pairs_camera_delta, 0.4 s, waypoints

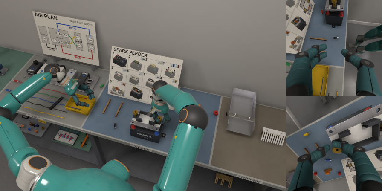R 82 119 1250, 4 64 77, -77 -47 43, 16, tips 0 -19 144, 12 3 140, -12 25 147. L -283 26 1299, 63 61 49, -25 75 -61, 37, tips 0 27 145, 12 -27 147, -12 -26 147. Base. Camera 2054, -3 -64 -77

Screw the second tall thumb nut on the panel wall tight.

R: position x=+1 y=-1 z=+4 rotation rx=+0.0 ry=-0.4 rz=-0.5 grip=+25 thumb thumb_x=+0 thumb_y=-4 thumb_z=+1 index index_x=+0 index_y=+35 index_z=+8 middle middle_x=+0 middle_y=+5 middle_z=+0 | L: position x=+0 y=-1 z=+1 rotation rx=-0.1 ry=+0.0 rz=+0.0 grip=+1 thumb thumb_x=+0 thumb_y=+1 thumb_z=+0 index index_x=+0 index_y=+0 index_z=+0 middle middle_x=+0 middle_y=+0 middle_z=+0 | base forward=+0 left=+0 turn_left=+0.0
